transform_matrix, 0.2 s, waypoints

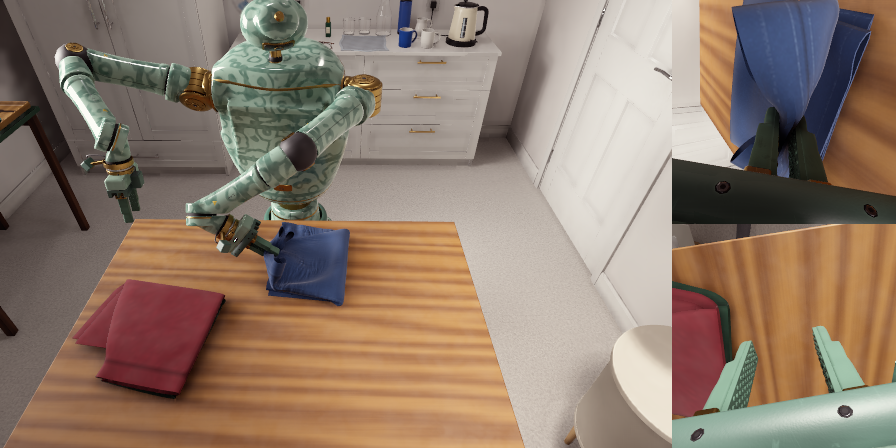R 426 -347 154, 14 0 -99, -97 -20 -14, 51. L 452 30 65, -3 81 -59, 1 -59 -81, 10. Base. Camera 1266 279 866, -76 -7 -64, -10 100 0
right matrix: 0.193 -0.971 0.141 0.426 -0.981 -0.195 -0.002 -0.347 0.030 -0.138 -0.990 0.154; gripper: 0.051
left matrix: 1.000 0.007 -0.026 0.452 0.025 -0.591 0.807 0.030 -0.009 -0.807 -0.590 0.065; gripper: 0.010
base: 0.000 0.000 0.000

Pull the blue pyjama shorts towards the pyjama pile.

right matrix: 0.193 -0.971 0.141 0.426 -0.981 -0.195 -0.002 -0.347 0.029 -0.138 -0.990 0.154
left matrix: 1.000 0.007 -0.028 0.452 0.026 -0.581 0.814 0.026 -0.011 -0.814 -0.581 0.063; gripper: 0.006
